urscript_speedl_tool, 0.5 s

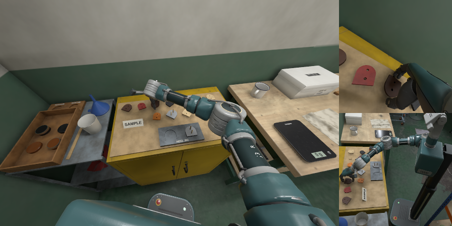R -94 527 509, 0 100 0, -3 0 100, 63, tips 15 8 125, 24 86 125, 7 86 126, -10 40 66, -22 39 59. Base. Head 12 51. Camera 558, 0 78 63, 100 0 0

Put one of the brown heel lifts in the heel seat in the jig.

speedl(in_tool([-0.001, 0.000, 0.007, 0.00, 0.00, 0.00]), a=5)
rq_move(155)
set_thumb([0.000, 0.019, -0.002])
set_index([0.000, -0.014, 0.000])
set_middle([0.000, -0.017, -0.002])
set_ring([0.000, 0.000, 0.000])
set_little([0.000, 0.000, 0.000])
set_base([0.000, 0.000, 0.000])
set_head([0.00, 0.00])
